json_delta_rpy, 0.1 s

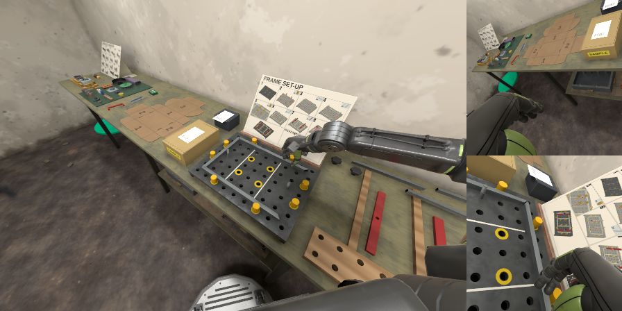R 475 -305 946, 2 -2 -100, 99 11 2, 26, tips 15 26 125, 24 67 125, 6 67 125, -10 40 66, -21 39 60. L 302 430 1179, 0 0 -100, -100 0 0, 96, tips 15 12 123, 21 -106 124, 4 -106 125, -13 -107 122, -28 -104 102. Base. Head -10 45. Camera 101 -14 1389, 70 -12 -71, -18 -98 0

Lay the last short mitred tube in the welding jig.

{"right": {"position": {"x": -7.7, "y": -22.9, "z": -0.6}, "rotation": {"roll": 0.0, "pitch": 0.1, "yaw": -2.8}}, "left": {"position": {"x": -0.4, "y": -0.1, "z": 0.2}}}
